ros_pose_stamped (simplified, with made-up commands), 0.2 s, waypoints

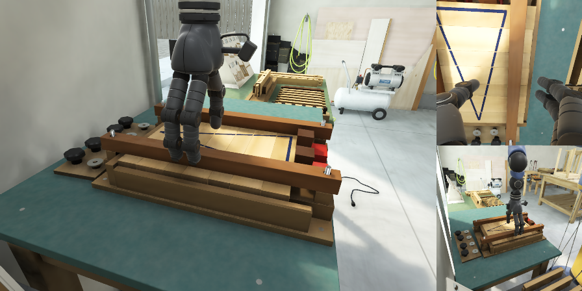R 663 -8 121, 0 1 -100, -24 97 1, 116, tips 0 -72 177, 15 66 178, -15 66 178. Base. Camera 416 316 310, 49 -74 -46, -83 -55 1
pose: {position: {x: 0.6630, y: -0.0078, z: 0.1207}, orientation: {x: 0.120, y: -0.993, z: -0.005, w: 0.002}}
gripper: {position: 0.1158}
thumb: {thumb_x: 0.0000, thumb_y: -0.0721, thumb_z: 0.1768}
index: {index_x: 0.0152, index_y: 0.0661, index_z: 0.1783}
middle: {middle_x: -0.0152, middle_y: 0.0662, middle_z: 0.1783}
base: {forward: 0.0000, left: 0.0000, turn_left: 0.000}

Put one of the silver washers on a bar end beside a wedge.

pose: {position: {x: 0.6848, y: -0.0158, z: 0.1255}, orientation: {x: 0.120, y: -0.993, z: -0.003, w: 0.001}}
gripper: {position: 0.0985}
thumb: {thumb_x: 0.0000, thumb_y: -0.0641, thumb_z: 0.1768}
index: {index_x: 0.0152, index_y: 0.0551, index_z: 0.1783}
middle: {middle_x: -0.0152, middle_y: 0.0553, middle_z: 0.1783}
base: {forward: 0.0000, left: 0.0001, turn_left: 0.000}
